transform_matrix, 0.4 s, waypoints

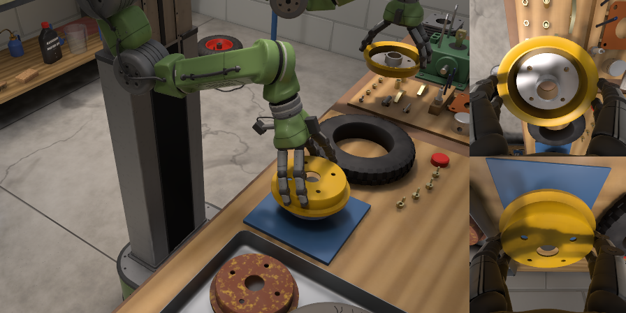R 454 -157 915, 40 3 -91, -7 100 0, 126, tips 19 -73 146, 18 73 146, -18 72 147, -18 -73 147. L 423 356 971, -1 0 -100, 100 -1 -1, 126, tips 18 82 141, 18 -83 141, -18 -83 141, -18 82 141. Base. Camera 770 -876 1566, -45 65 -61, 82 57 0
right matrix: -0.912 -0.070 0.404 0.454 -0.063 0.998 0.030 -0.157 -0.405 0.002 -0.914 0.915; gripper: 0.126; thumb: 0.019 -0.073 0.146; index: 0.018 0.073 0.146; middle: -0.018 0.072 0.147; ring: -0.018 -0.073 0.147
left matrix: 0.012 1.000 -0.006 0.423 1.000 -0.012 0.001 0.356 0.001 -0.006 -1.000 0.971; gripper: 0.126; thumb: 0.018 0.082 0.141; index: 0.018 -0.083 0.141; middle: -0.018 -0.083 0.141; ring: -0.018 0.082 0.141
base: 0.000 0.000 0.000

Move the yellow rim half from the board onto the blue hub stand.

right matrix: -0.912 -0.070 0.405 0.455 -0.063 0.998 0.030 -0.157 -0.406 0.002 -0.914 0.908; gripper: 0.116; thumb: 0.018 -0.040 0.151; index: 0.019 0.026 0.151; middle: -0.017 0.021 0.151; ring: -0.017 -0.025 0.152
left matrix: 0.012 1.000 -0.005 0.422 1.000 -0.012 0.003 0.356 0.003 -0.005 -1.000 0.973; thumb: 0.015 0.050 0.149; index: 0.020 -0.044 0.150; middle: -0.016 -0.029 0.150; ring: -0.016 0.035 0.150
